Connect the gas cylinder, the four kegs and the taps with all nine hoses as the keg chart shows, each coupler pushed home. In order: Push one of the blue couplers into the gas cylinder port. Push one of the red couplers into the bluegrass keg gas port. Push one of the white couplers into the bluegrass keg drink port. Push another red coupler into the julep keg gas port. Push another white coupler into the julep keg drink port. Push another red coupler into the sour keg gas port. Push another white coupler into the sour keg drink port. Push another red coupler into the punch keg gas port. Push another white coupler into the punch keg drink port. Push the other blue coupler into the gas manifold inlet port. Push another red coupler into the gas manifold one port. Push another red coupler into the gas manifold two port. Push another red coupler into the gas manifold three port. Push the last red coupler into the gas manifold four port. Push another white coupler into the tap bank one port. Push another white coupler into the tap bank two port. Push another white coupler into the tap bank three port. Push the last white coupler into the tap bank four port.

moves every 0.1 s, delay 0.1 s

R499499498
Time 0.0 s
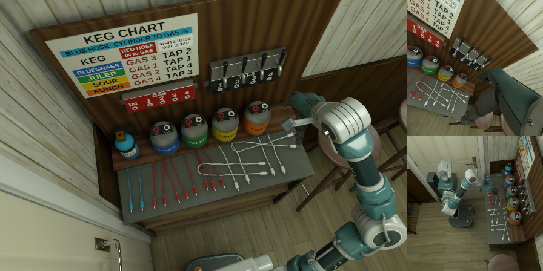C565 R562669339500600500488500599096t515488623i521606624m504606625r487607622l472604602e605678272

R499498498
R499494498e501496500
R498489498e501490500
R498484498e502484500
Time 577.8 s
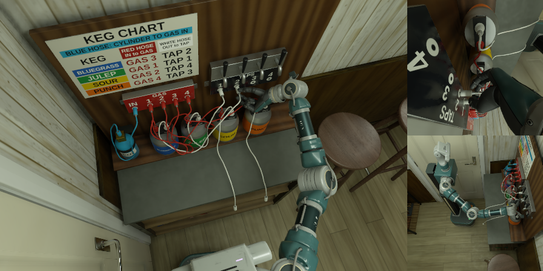C565 R538733404411514543502596471020t514529624i524564625m506565625r490541562l479539556e592720310

Rr500500502
Rr500500502l500500502
Rt501500500r500500502
Rt501502500i500498500m500497500r500500503l501500502
R498500498t501504500i500496500m500495500
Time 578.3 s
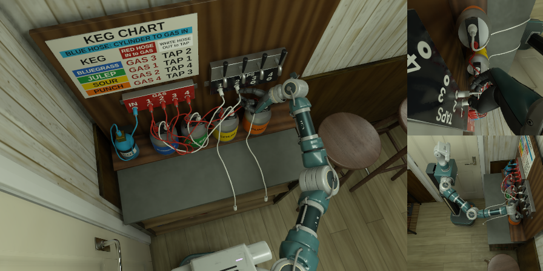C565 R539733403411516544502595469019t515530624i523564625m506563626r490540565l479539559e592720309

Ri500496500m500495500
R499501497t500503500i500495500m500494499
R499501497t500503500i500495500m500494499
Rt500503500i500495500m500495500
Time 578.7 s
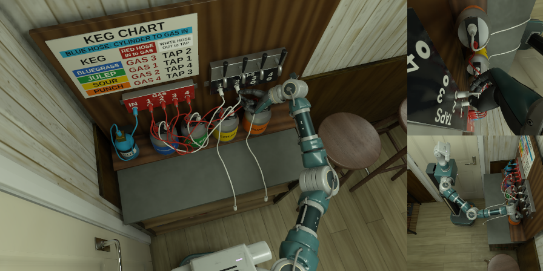C565 R538734403411516544502595469010t515533624i524558625m506557625r490541566l479539559e592720309

Rt500503500i500495500m500495500
Rt500503500i500495500m500495500
R499499499t500504500i500495500m500494500
R499499501t500499500i500495499m500494499
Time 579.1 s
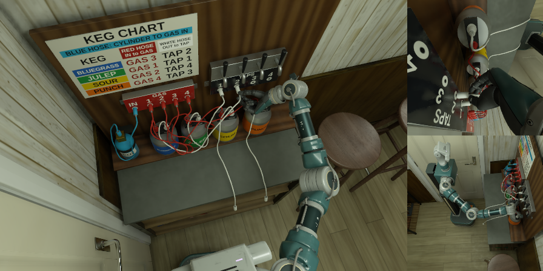C565 R538734402411516544502595469003t515535625i524552626m506553627r490541566l479539559e592720309

R499499503i500495499m500493499
R498499505t500505499i499498500m500496498
R497499506t501511498i499498499m499496497r500500498l500500499
R496499508i499498499m499496497r500500497l500500498
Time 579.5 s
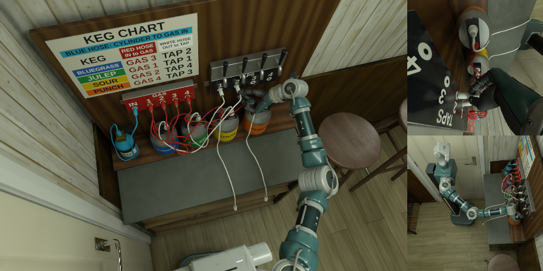C565 R539734403411516543502595469001t514535625i523550626m507552626r490541566l479539559e591719310

R494498510
R494498510r500500497l500500498
R493498510l500501498
R494498509
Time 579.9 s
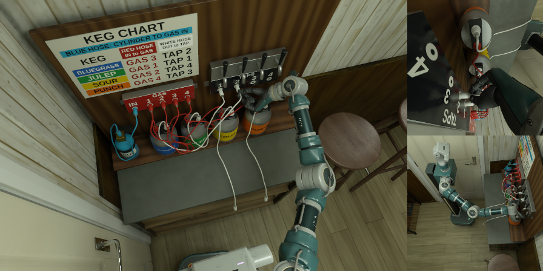C565 R539734405411517543503595469000t512537624i524551626m506553626r490541562l479540556e588718312

R494498510
R494498507
R495499504
R496499500
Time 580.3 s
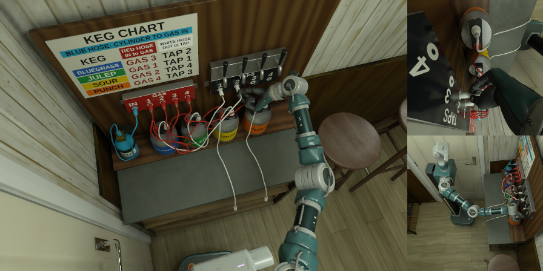C565 R539734405411517543503595469000t512537624i524551626m506553626r490541562l479540556e588718312

R496499497
R496500498
R496499498
hold
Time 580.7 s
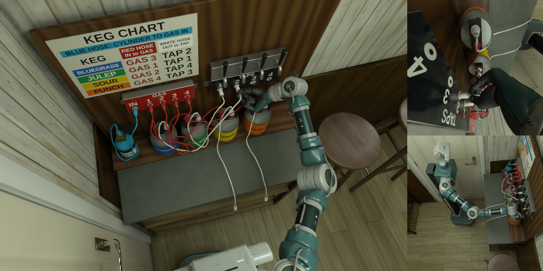C565 R539734405412516544502595469000t513537625i524551626m506553626r490541562l479540556e590719311

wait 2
Rt503503499i500501500m500499499r500500501l500500501
Rt502494499i501512501m500509499r500500502l500500502
Rt502488500i500515501m500516499r500500504
Rt502487500i501516500m500516499r500500502l500500502
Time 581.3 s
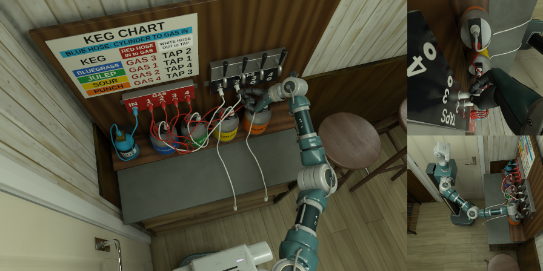C565 R538734405411516544502595469013t514532624i524560626m506560625r491540564l479540557e590719311

Rt501490500i499511499r500500502
Rt500496500i499505499m500504500
Rl500499501
R500499498m500499500
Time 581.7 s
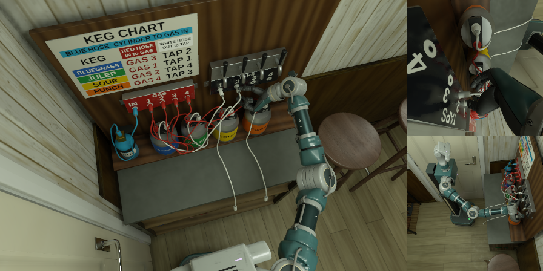C565 R538734405411516544502595469032t515523624i523570625m506571625r491540566l478540559e590719311

hold
R501499497
R507497493
R515495488
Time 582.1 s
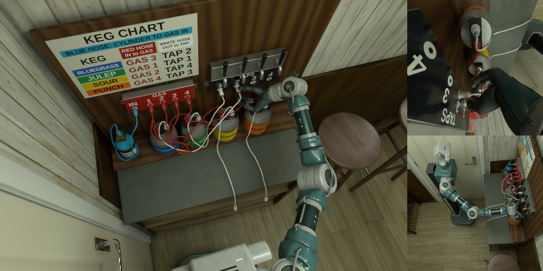C565 R539734404411516543502595469032t515523624i523570625m506570625r491540566l478539559e591719310

R526493481
R534492475499500500500
R537492467498501500500
R535494461496501501500
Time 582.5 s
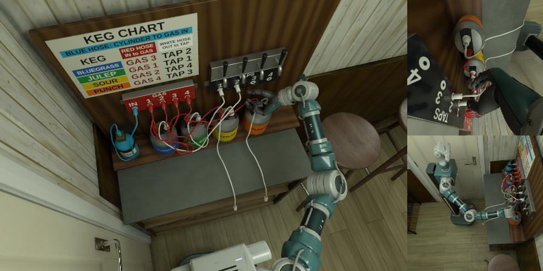C565 R550731396412517544502595468032t515523624i523570625m506570625r491540566l478539559e603720302

R531500455493503501500
R526505452490504501500
R522509450488505501500
R521510450487505501500
